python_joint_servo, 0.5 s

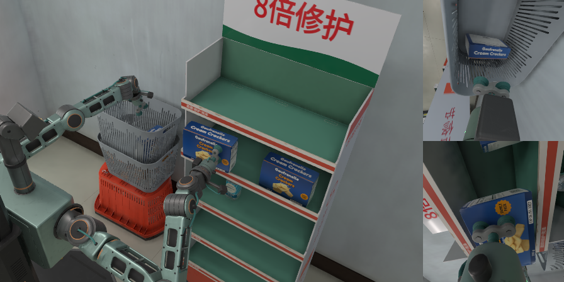R joints 120 98 112 122 53 9 21, 467 -499 1037, 100 6 -1, -1 -1 -100, 0. L joints 109 -12 21 19 42 -64 64, 786 104 773, 33 -7 -94, 95 3 32, 40. Torso joints 353. Camera -457 -984 1991, 66 37 -65, 52 -85 5
right.servo_j([2.091, 1.705, 1.959, 2.122, 0.921, 0.160, 0.361])
right.gripper.move(0.000)
left.servo_j([1.898, -0.212, 0.370, 0.330, 0.738, -1.112, 1.122])
left.gripper.move(0.040)
torso.move(0.353)

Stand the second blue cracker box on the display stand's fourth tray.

right.servo_j([1.999, 1.463, 1.795, 1.812, 0.685, 0.294, 0.192])
left.servo_j([1.899, -0.212, 0.372, 0.331, 0.739, -1.111, 1.120])
